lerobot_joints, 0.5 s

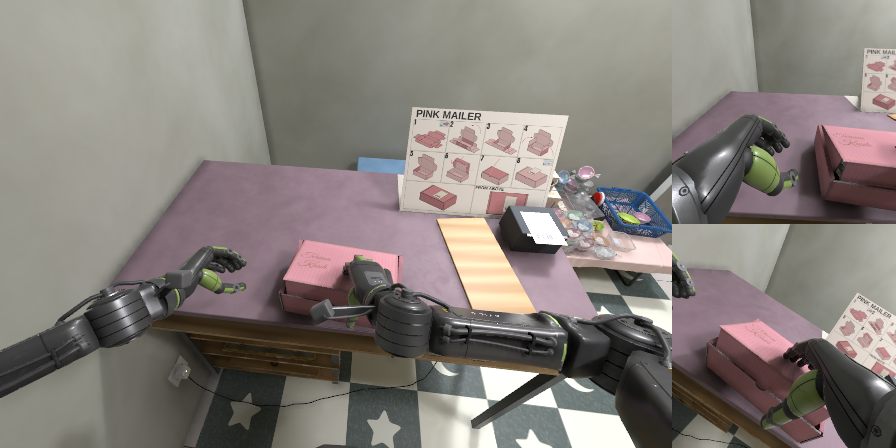R joints 51 31 -82 125 7 -83 89, 407 -2 907, 18 21 -96, 98 7 20, 93, tips 15 -6 125, 21 100 125, 4 103 125, -12 101 122, -27 97 106. L joints 6 69 -35 125 11 -32 101, 436 227 920, 31 -59 -75, -95 -27 -17, 35, tips 15 -22 124, 21 -71 125, 4 -72 126, -12 -72 122, -27 -74 109. Torso joints 455. Base. Head 3 46. Camera 93 14 1430, 70 3 -71, 5 -100 1
{"right_j1.pos": 50.6, "right_j2.pos": 30.7, "right_j3.pos": -82.5, "right_j4.pos": 125.4, "right_j5.pos": 7.2, "right_j6.pos": -82.8, "right_j7.pos": 88.8, "right_grip.pos": 96, "right_thumb_x.pos": 15.5, "right_thumb_y.pos": -6.4, "right_thumb_z.pos": 124.8, "right_index_x.pos": 20.8, "right_index_y.pos": 99.8, "right_index_z.pos": 125.1, "right_middle_x.pos": 4.3, "right_middle_y.pos": 102.6, "right_middle_z.pos": 124.8, "right_ring_x.pos": -12.3, "right_ring_y.pos": 100.6, "right_ring_z.pos": 121.5, "right_little_x.pos": -27.1, "right_little_y.pos": 97.1, "right_little_z.pos": 106.0, "left_j1.pos": 6.0, "left_j2.pos": 69.2, "left_j3.pos": -34.9, "left_j4.pos": 125.4, "left_j5.pos": 11.3, "left_j6.pos": -31.6, "left_j7.pos": 101.0, "left_grip.pos": 36, "left_thumb_x.pos": 15.4, "left_thumb_y.pos": -21.6, "left_thumb_z.pos": 124.1, "left_index_x.pos": 21.0, "left_index_y.pos": -71.3, "left_index_z.pos": 125.3, "left_middle_x.pos": 3.8, "left_middle_y.pos": -71.6, "left_middle_z.pos": 125.6, "left_ring_x.pos": -12.1, "left_ring_y.pos": -71.9, "left_ring_z.pos": 122.0, "left_little_x.pos": -27.4, "left_little_y.pos": -74.2, "left_little_z.pos": 109.4, "t1.pos": 454.8, "forward.pos": 0.0, "left.pos": 0.0, "turn_left.pos": 0.0, "pan.pos": 2.9, "tilt.pos": 45.8}

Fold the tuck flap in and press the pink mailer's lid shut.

{"right_j1.pos": 48.3, "right_j2.pos": 30.6, "right_j3.pos": -83.2, "right_j4.pos": 123.2, "right_j5.pos": 6.6, "right_j6.pos": -80.5, "right_j7.pos": 89.3, "right_grip.pos": 93, "right_thumb_x.pos": 15.5, "right_thumb_y.pos": -6.3, "right_thumb_z.pos": 124.8, "right_index_x.pos": 21.1, "right_index_y.pos": 99.9, "right_index_z.pos": 125.1, "right_middle_x.pos": 3.8, "right_middle_y.pos": 96.0, "right_middle_z.pos": 125.5, "right_ring_x.pos": -12.2, "right_ring_y.pos": 100.6, "right_ring_z.pos": 121.6, "right_little_x.pos": -28.1, "right_little_y.pos": 99.5, "right_little_z.pos": 105.5, "left_j1.pos": 6.0, "left_j2.pos": 69.2, "left_j3.pos": -34.9, "left_j4.pos": 125.5, "left_j5.pos": 11.3, "left_j6.pos": -31.6, "left_j7.pos": 101.1, "left_grip.pos": 36, "left_thumb_x.pos": 15.4, "left_thumb_y.pos": -21.7, "left_thumb_z.pos": 124.1, "left_index_x.pos": 21.0, "left_index_y.pos": -71.9, "left_index_z.pos": 125.3, "left_middle_x.pos": 3.9, "left_middle_y.pos": -71.7, "left_middle_z.pos": 125.6, "left_ring_x.pos": -12.1, "left_ring_y.pos": -72.1, "left_ring_z.pos": 122.0, "left_little_x.pos": -27.5, "left_little_y.pos": -74.5, "left_little_z.pos": 109.1, "t1.pos": 454.8, "forward.pos": 0.1, "left.pos": 0.0, "turn_left.pos": 0.0, "pan.pos": 2.9, "tilt.pos": 45.8}
